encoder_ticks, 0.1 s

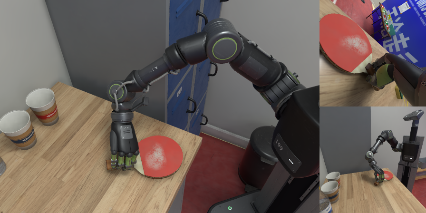R joints 138 15 -6 80 -140 60 42, 550 -166 22, 32 3 -95, -8 100 0, 24, tips 17 33 112, 24 75 114, 7 72 115, -11 70 111, -28 71 99. Torso joints 730. Camera 585 296 758, -20 -64 -74, -95 31 -1
3613,2224,1979,2958,456,2729,2527,24,17,33,112,24,75,114,7,72,115,-11,70,111,-28,71,99,730

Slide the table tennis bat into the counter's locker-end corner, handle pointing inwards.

3599,2238,1975,2931,429,2784,2487,9,17,52,105,24,68,113,6,59,111,-11,70,111,-28,71,99,730
